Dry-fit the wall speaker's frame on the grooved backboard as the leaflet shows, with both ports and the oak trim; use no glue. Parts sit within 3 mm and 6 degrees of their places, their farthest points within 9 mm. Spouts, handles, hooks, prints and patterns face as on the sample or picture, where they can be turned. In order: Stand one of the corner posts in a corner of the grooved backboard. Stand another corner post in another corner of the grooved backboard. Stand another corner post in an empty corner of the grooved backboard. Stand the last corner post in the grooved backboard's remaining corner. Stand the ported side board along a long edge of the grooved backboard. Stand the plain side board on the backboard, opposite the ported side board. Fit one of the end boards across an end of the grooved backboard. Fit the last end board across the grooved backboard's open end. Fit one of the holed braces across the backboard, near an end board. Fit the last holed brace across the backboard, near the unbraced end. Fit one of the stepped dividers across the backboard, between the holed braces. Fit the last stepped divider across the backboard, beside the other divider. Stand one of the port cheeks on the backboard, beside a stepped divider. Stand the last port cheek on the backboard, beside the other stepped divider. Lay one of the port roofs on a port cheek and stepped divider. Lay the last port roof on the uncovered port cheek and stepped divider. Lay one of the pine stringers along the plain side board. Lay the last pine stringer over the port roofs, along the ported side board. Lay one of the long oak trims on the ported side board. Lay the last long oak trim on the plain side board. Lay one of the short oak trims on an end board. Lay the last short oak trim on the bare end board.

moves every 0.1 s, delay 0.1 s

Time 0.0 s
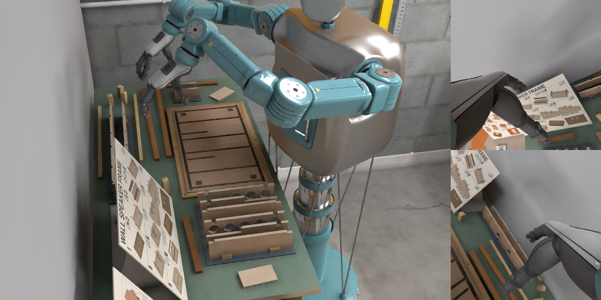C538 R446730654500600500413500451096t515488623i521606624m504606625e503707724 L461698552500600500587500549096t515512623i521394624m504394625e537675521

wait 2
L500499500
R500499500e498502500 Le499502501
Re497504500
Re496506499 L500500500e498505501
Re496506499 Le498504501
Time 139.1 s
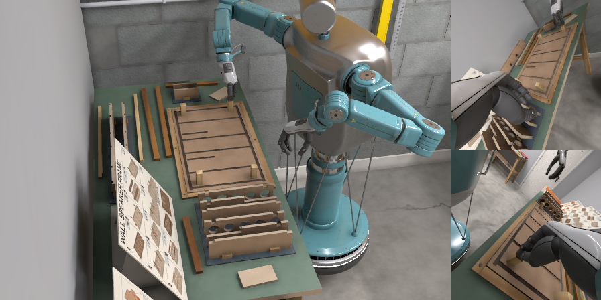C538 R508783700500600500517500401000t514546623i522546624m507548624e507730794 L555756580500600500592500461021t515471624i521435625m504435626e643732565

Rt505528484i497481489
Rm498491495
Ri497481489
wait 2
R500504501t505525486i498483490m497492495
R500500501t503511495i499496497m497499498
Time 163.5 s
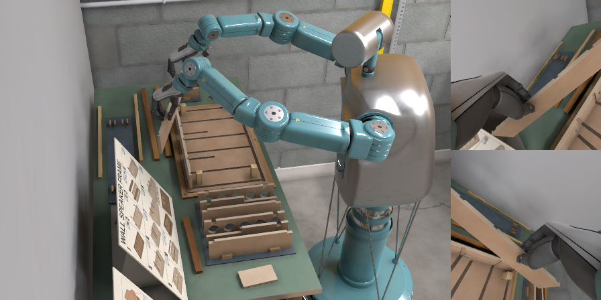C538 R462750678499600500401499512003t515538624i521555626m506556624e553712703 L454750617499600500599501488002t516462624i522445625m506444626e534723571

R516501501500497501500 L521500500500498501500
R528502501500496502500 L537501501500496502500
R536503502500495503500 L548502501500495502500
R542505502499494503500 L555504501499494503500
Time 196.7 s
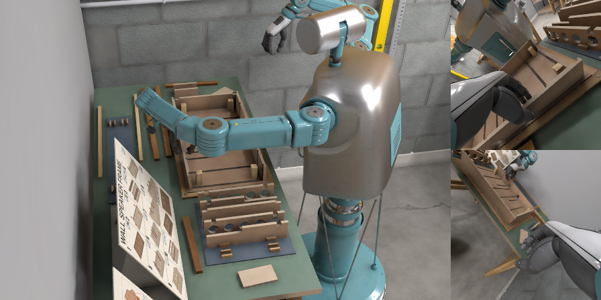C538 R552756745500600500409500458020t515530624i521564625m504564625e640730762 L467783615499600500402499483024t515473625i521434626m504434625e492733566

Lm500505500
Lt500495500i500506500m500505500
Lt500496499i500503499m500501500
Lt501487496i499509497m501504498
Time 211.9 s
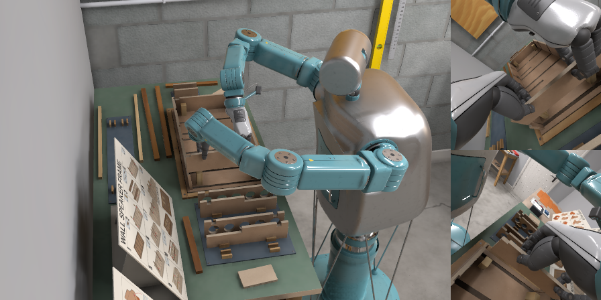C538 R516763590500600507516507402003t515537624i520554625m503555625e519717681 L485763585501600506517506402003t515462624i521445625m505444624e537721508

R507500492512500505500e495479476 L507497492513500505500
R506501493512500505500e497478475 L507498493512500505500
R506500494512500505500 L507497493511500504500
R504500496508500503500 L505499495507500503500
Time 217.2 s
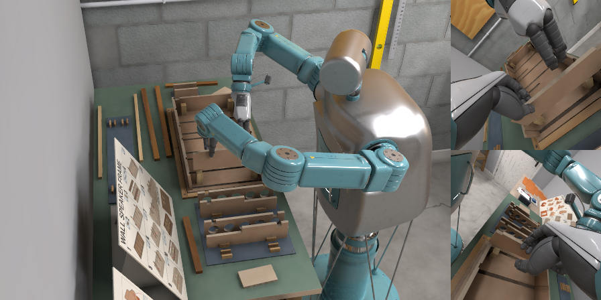C538 R516759606500600501487501401024t515527624i521566625m504566625e532718699 L490765590501600499517499401003t515462624i521445625m505444624e537717511

R486505526502519500500
R484506526502519500500
R480506527501519500500
R478506527501518500500
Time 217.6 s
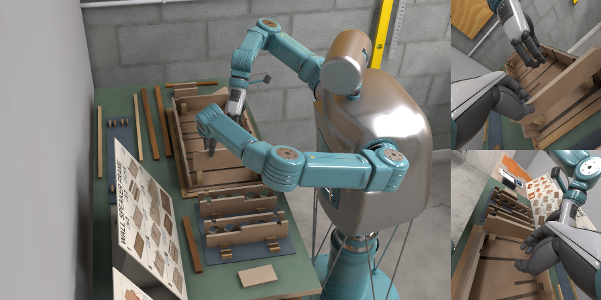C538 R510761617501600502461503408024t515527624i521566625m504566625e539720706 L490765590501600499517499401003t515462624i521445625m505444624e537717511

R476506528501518499500
R474506529502519499500
R471506530502519499500
R469506530501519500500
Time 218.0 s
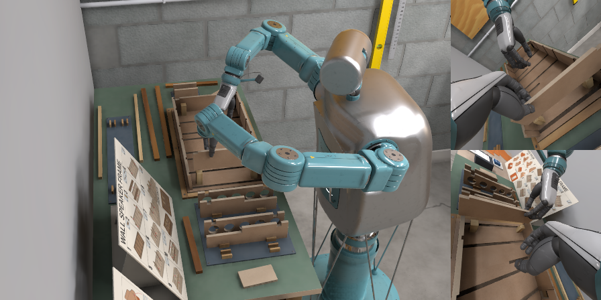C538 R498764630504600503435505424024t515527624i521566625m504566625e545724711 L490765590501600499517499401003t515462624i521445625m505444624e537717511

R466506531501519500500
R463506532501519499500
R461506532501519499500e497498499
R460506532501519499500e494497496
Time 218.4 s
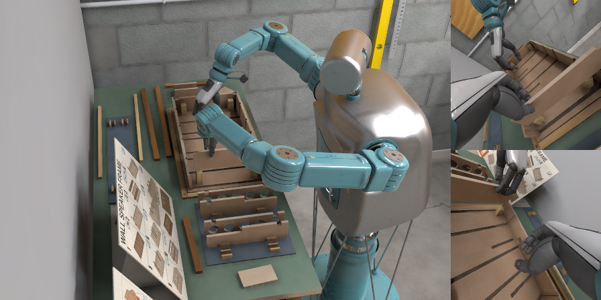C538 R486766642506600503419506442024t515527624i521566625m504566625e546725712 L490765590501600499517499401003t515462624i521445625m505444624e537717511

R459505532501519500500e493497495
R460506533501519500500
R461506532501518500500
R464508529501516499500
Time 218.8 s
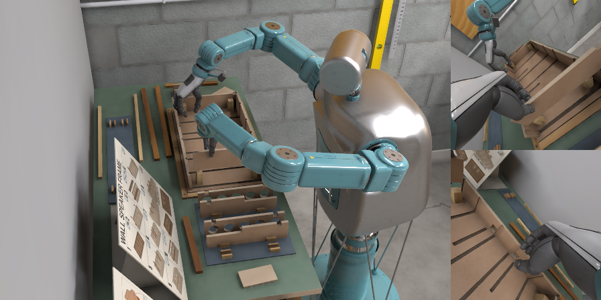C538 R469769655508600502406508466024t515527624i521566625m504566625e543724710 L490765590501600499517499401003t515462624i521445625m505444624e537717511

R474512519501511500500
R487516510501506500500
R496511503
hold
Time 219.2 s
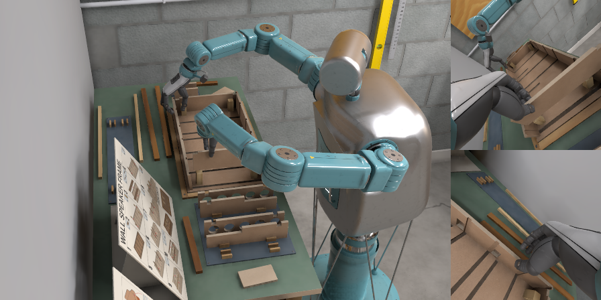C538 R458774664510599502402510483024t515527624i521566625m504566625e539725707 L490765590501600499517499401003t515462624i521445625m505444624e537717511

R500500499500500501500
R501500500
hold
hold
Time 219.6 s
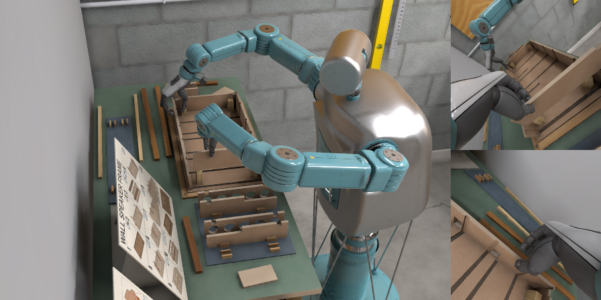C538 R458775664509600502402509483024t515527624i521566625m504566625e539725707 L490765590501600499517499401003t515462624i521445625m505444624e537717511

Lt505468484i498521490m500510496
hold
hold
R500504500 Li496519491m500511494
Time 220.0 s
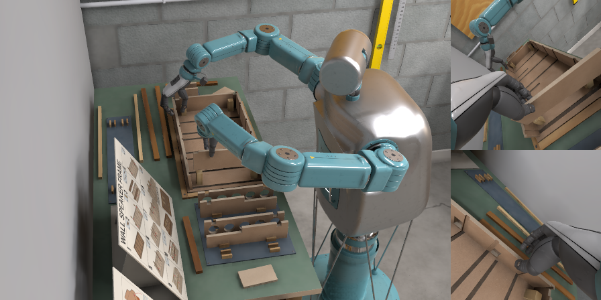C538 R458775664509600502402509483024t515527624i521566625m504566625e539725707 L490765590501600499517499401003t516462624i524445625m505443625e537717511

R500509500
R500513500
R500515500 Li497520490
R500514500
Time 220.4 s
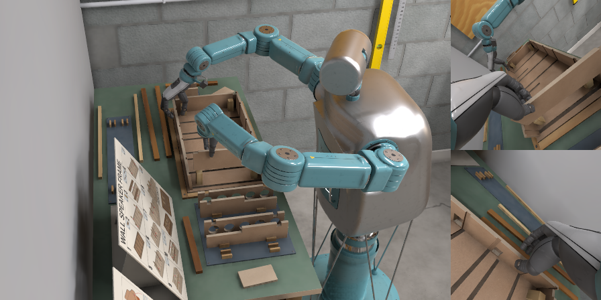C538 R458779664509600502402509483024t515527624i521566625m504566625e539727707 L490765590501600499517499401003t516462624i522445625m505443625e537717511

R500511500
R500507500
hold
hold
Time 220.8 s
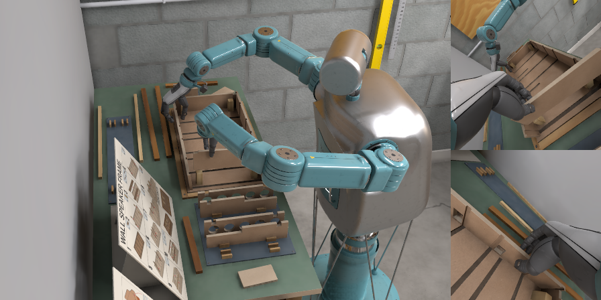C538 R458783664509600502402509483024t515527624i521566625m504566625e539728707 L490765590501600499517499401003t516462624i523445625m505443625e537717511

R500499500500500499500t500502500i500497500m500498500
Rt500504500i500495500m500495500
Ri500495500
Rt500503500i500495500m500495500
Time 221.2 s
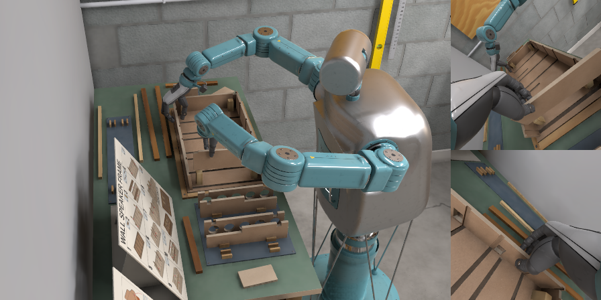C538 R458782664510599502402510483017t515530624i521562625m504562625e538728707 L490765590501600499517499401003t516462624i523445625m505443625e537717511

Rt500503500i500495500m500495500
Ri500495500m500495500
Rt500503501i500494500m500495500
Rt500503501i500499500m501500500
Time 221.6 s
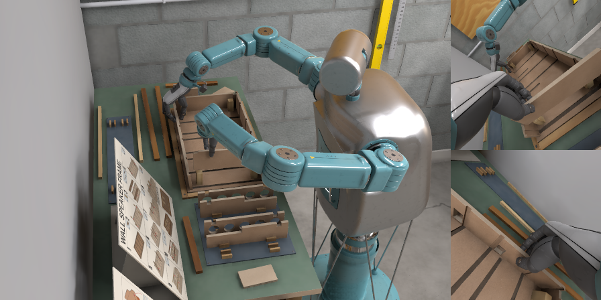C538 R458782664510600502402510483009t515533624i521557626m504557626e538728707 L490765590501600499517499401003t516462624i523445625m505443625e537717511

Rt500504500
Rt500506499
Rt500502499i500497499m500499499
Rt501513496i499488496m500494498 Lt506468483m500512494
Rt503525489i499480492m500490496
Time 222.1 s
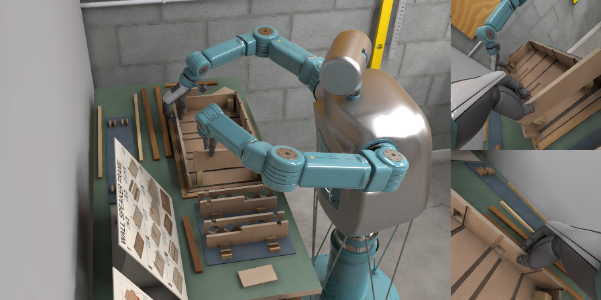C538 R458782664510600502402510483006t515536624i521557626m504558625e538728707 L490765590501600499517499401003t516462624i523445625m505443625e537717511

Rt505534483i498475488m500488494
R501500500500500501500
R502500499500500502500i495477488
R503500500499500503500
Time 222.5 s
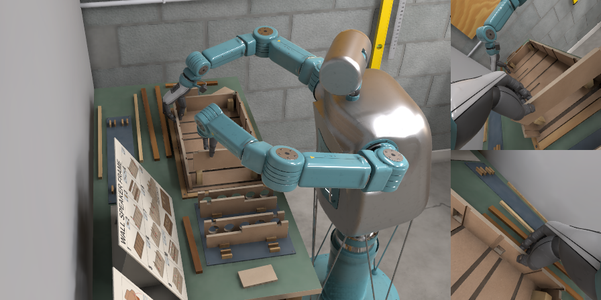C538 R458783664509600502402509483003t515538624i522555626m503556625e539728707 L490765590501600499517499401003t516462623i523445625m504443625e537717511

R503500501499500504500
R504500501499500505500
R505500501499500504500
R505501501499500504500
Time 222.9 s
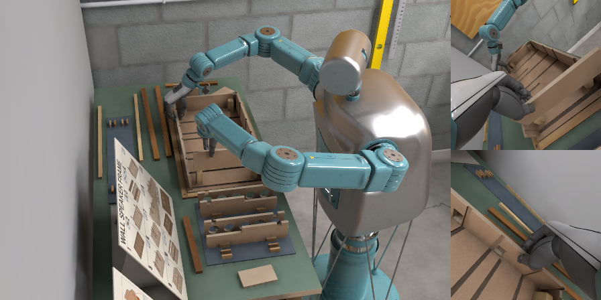C538 R459783664503600501402503483003t514539624i520556626m503557625e541729709 L490765590501600499517499401003t516462623i523445625m504443625e537717511

R505501501500500504500t505530484i499474487m502487493
R505501501500500504500
R503501501
hold
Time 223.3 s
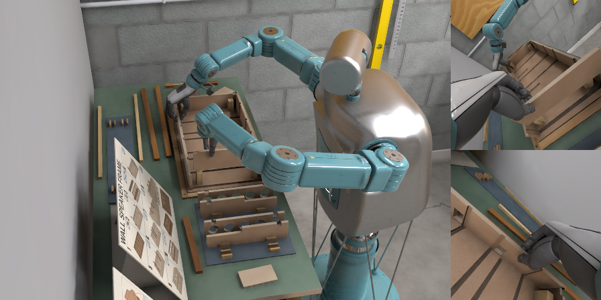C538 R460783664497600500402497483003t514539623i521556626m504557625e544730711 L490765590501600499517499401003t516462623i523445625m504443625e537717511

R501501500500500500500
hold
hold
hold
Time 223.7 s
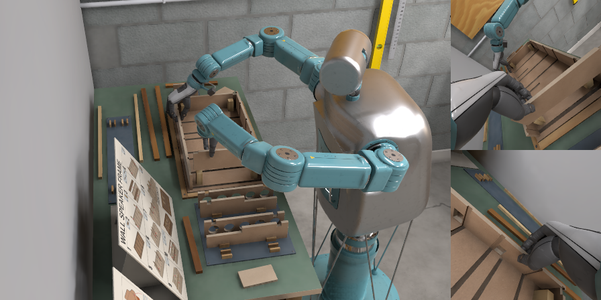C538 R460783664496600499402496483003t514539623i521556626m505557625e545730712 L490765590501600499517499401003t516462623i523445625m504443625e537717511

R500503500500500499500
R499504500
R499505500501500498500
hold
R500502500
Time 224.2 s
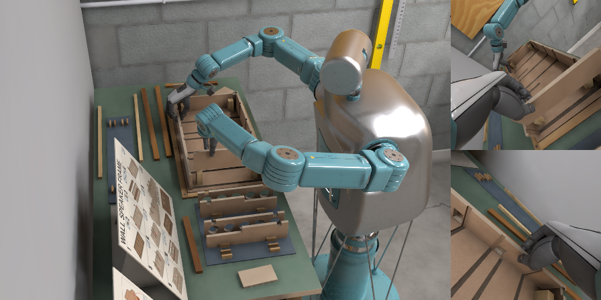C538 R460783664497600500402497483003t514539623i521556626m505557624e544730711 L490765590501600499517499401003t516462623i523445625m504443625e537717511

R500500501t504524489i499481491m500491496
R500500501500500499500t501508498i500493498m500497499
R500499500t500499500i499500500m500501500
Ri499501500
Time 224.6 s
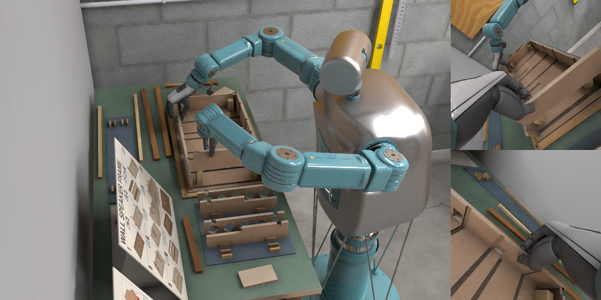C538 R460783664498600500401498483005t514537624i521557626m505557625e544730711 L490765590501600499517499401003t516462623i523445625m504443625e537717511

Rt500499500i499502500m500502500
Rt500499500i500502500m500502500 Lt505469484i496521490
Rt500495500i499507500m500506500
Rt500493500i500506499
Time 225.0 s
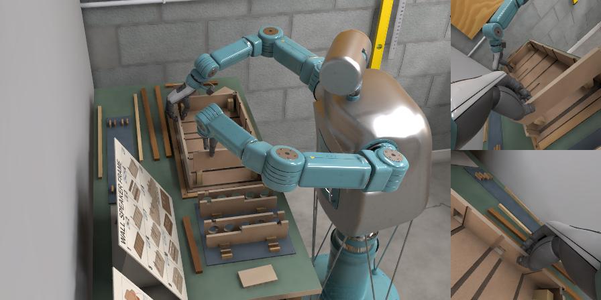C538 R460783664499600500401499483011t514534624i521560626m505561625e544730711 L490765590501600499517499401003t516462624i523445625m504443625e537717511

Rt501495500m500503500
hold
hold
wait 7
R500491500
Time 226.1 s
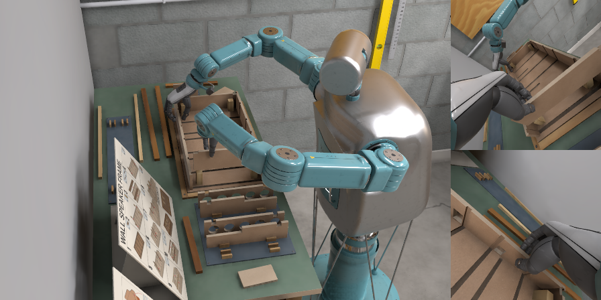C538 R460782664498600500401498483020t515530624i521565625m505564625e544730711 L490765590501600499517499401003t516462624i523445625m504443625e537717511

R503481498500499500500e502492501
R514476489500493500500
R527478478500487500500
R536483470500483500500
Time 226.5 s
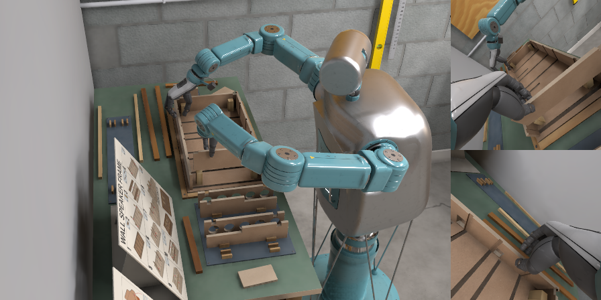C538 R464775661498600500403498477020t515530624i521565625m505564625e546727712 L490765590501600499517499401003t516462624i523445625m504443625e537717511

R540488467500481500500
R542490466500480500500
R542491466500480500500
R541491466500480500500
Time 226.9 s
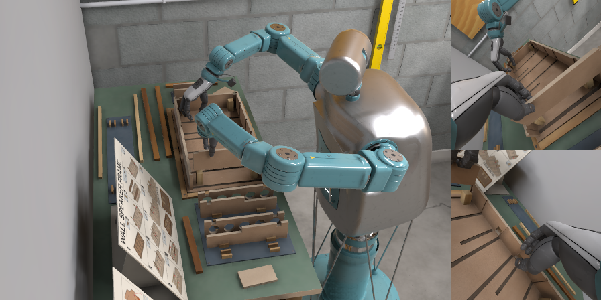C538 R480770647497600500413498452020t515530624i521565625m505564625e550728715 L490765590501600499517499401003t516462624i523445625m504443625e537717511

R539491466500480499500 Li496522489
R536490467499480499500
R534490468499480500500e494492496
R531490468500480500500e490491494
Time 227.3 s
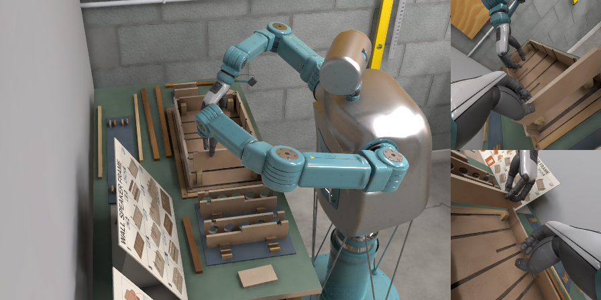C538 R496766634498600499430497429020t515530624i521565625m505564625e549726714 L490765590501600499517499401003t516462623i523445625m504444625e537717511

R529490469500481500500e487490491
R525491470499481499500e486490490 Le500499500
R522490471499480499500
R520491472500480500500
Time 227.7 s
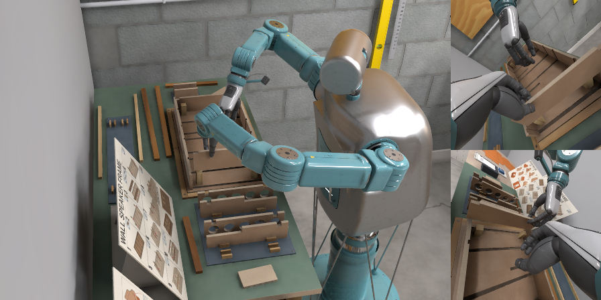C538 R506762622498600498449497414020t515530624i521565625m505564625e545723711 L490765590501600499517499401003t516462624i523445625m504444625e537717512

R518490472500480500500
R515490473499481500500
R513490474499481500500
R513491474499480500500
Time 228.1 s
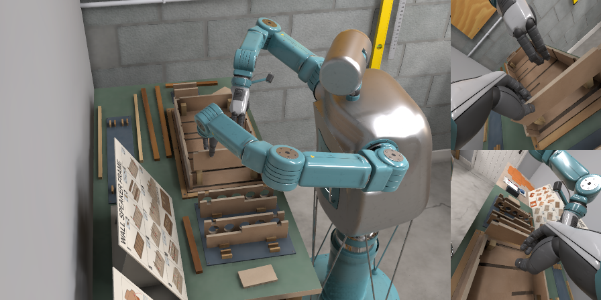C538 R514758609498600497479497402020t515530624i521565625m505564625e535718703 L490765590501600499517499401003t516462624i523445625m504444625e537717512

R512491474500480500500
R512491474500481500500e481491475
R511492476499482500500e483493476
R507502484499488500500e488499484
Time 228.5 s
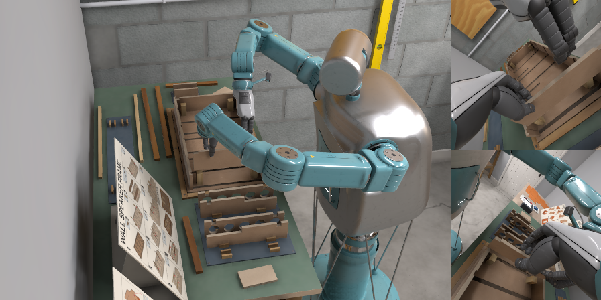C538 R520754599499600497507497400020t515530624i521565625m505564625e527715693 L490765590501600499517499401003t516462623i523445625m504444625e537717512

R504511492500493500500e493504492
R502511497
hold
hold
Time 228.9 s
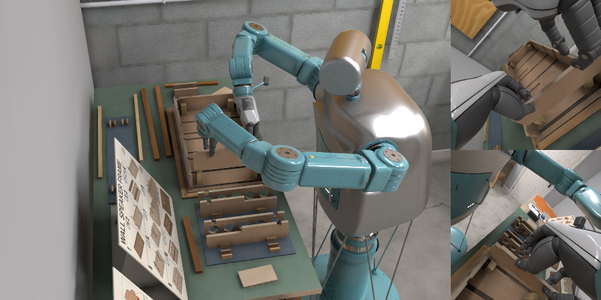C538 R521757595499600497516497401020t515530624i521565625m505564625e525716690 L490765590501600499517499401003t516462624i523445625m504444625e537717511

hold
hold
R500503499501500499500 L500500498502499500500
R500507498502499499500 L500499496504499500500
R500512497503499499500 L500499495504499500500
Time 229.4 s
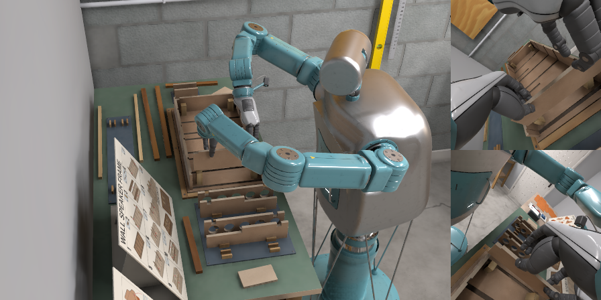C538 R521758595500600498517498401020t515530624i521565625m505564625e525716690 L490765589501600502518502402003t516462624i523445625m504444625e537718510

R500515498 L500499497504499500500
R500515499501500500500 L500499499
R500513500
R501507500
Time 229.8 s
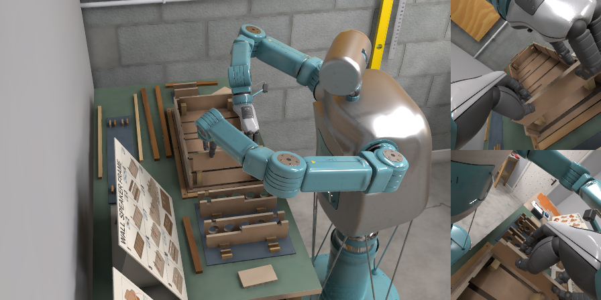C538 R521764594500600500517500401020t515530624i521565625m505564625e523718688 L490764589501600505519505402003t516462624i523445625m504444625e537719507

Lt505470485i497523488m501513493
R500500500
Rt500502500i500498500m500498500
Rt500504500i500496500m500496500
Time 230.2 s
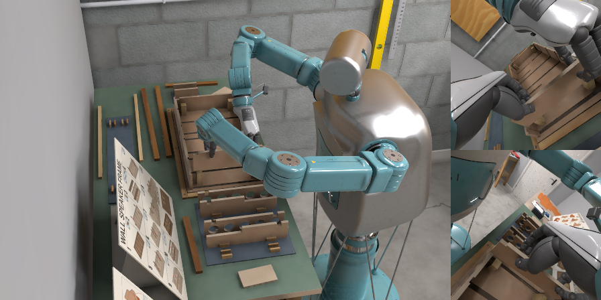C538 R521764594500600500517500401019t515530624i521564625m505563625e523719689 L490764589501600505519505402002t516462624i520444625m506444625e537719507

hold
Rt500499500i500496500m500496500
Ri500496500m500496500
Ri500496500m500496500
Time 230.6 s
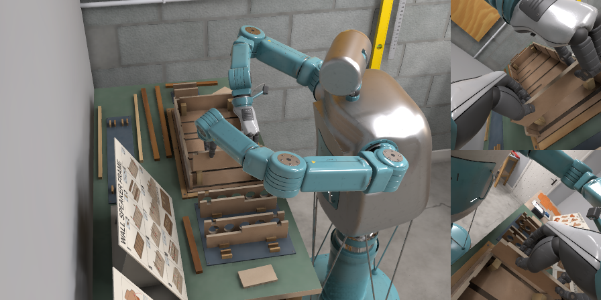C538 R521765594500600500517500401013t515531624i521560625m505559625e523719689 L490764589501600505519505402002t516462624i520445625m506444625e537719507

Ri501496500m500496500
Ri501496500m500496500 L501500500500499500500
Ri500496500m500496500
Ri500495500m500496500
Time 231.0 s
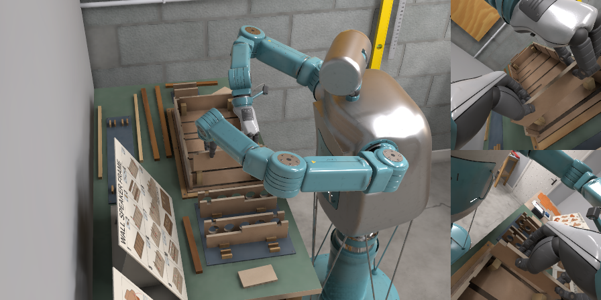C538 R521764594500600500517500401009t515530624i521554625m505553625e523719689 L490765589501600505519505402002t516462624i520445625m506444625e537719507

Rt501507499i499497499m500499500
Rt502521494i499489495m500495497
Rt504532487i498483490m500491494
Rt504533485i498480489m500489493
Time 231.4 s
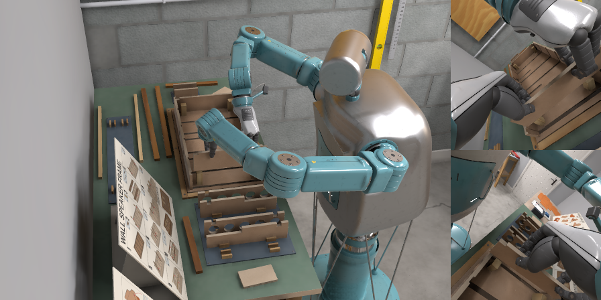C538 R521765594500600500517500401003t515533624i522551624m504552625e523719689 L490765589501600505519505402002t516462624i520445625m506444625e537719507

Rt504533484i497479489m501488493
hold
Ri497479489
Rt503532485m498488494
